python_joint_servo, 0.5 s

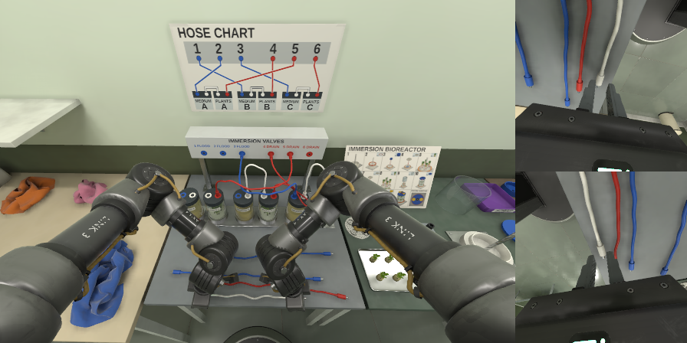R joints 73 -5 -133 109 -72 -21 121, 289 -137 45, -1 -29 -96, 100 -4 0, 21. L joints 72 4 -132 114 -74 -28 114, 298 188 44, 1 29 -96, -100 3 0, 21. Torso joints 884. Base. Head 0 45. Camera 132 -1 783, 71 0 -70, 0 -100 0
right.servo_j([1.271, -0.085, -2.314, 1.910, -1.263, -0.367, 2.115])
right.gripper.move(0.021)
left.servo_j([1.256, 0.075, -2.306, 1.983, -1.287, -0.481, 1.985])
left.gripper.move(0.021)
torso.move(0.884)
base.move(0.000, 0.000, 0.000)
head.move(-0.001, 0.782)

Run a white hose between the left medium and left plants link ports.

right.servo_j([1.198, -0.117, -2.355, 1.773, -1.261, -0.360, 2.054])
left.servo_j([1.186, 0.041, -2.336, 1.848, -1.283, -0.479, 1.929])
